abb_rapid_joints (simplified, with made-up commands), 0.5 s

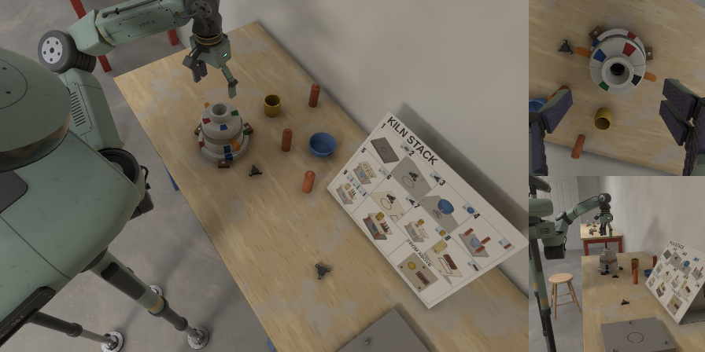R joints -68 112 59 110 -123 -108 -55, 598 40 1080, 0 -1 -100, -2 100 -1, 100. Torso joints 619. Base. Camera 121 -485 1788, 41 30 -86, 62 -79 1
MoveAbsJ [-68.4,112.3,58.8,109.8,-123.3,-108.5,-54.5], v10, fine, tool0;
g_MoveTo 99.9;
Set_torso [619.2];
Set_base [0.0,0.0,0.0];

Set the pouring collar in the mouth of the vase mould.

Stop;
